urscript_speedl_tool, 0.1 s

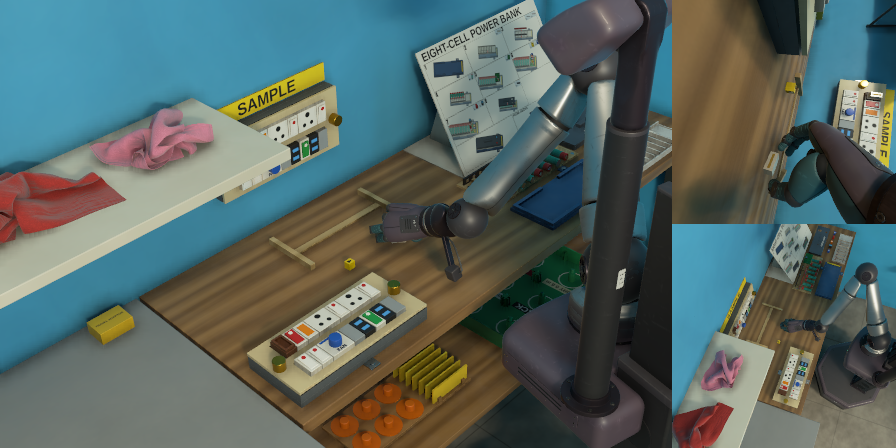R 67 1123 1566, -4 59 81, -100 0 -5, 43, tips 15 18 124, 24 76 125, 7 76 125, -9 40 66, -21 39 59. Base. Camera 1148, -3 57 82, 100 5 0

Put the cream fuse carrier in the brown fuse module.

speedl(in_tool([0.000, 0.000, 0.005, 0.00, 0.00, 0.00]), a=5)
rq_move(149)
set_thumb([0.000, 0.000, 0.000])
set_index([0.000, -0.012, 0.000])
set_middle([0.000, 0.000, 0.000])
set_ring([0.000, 0.000, 0.000])
set_little([0.000, 0.000, 0.000])
set_base([0.000, 0.000, 0.00])
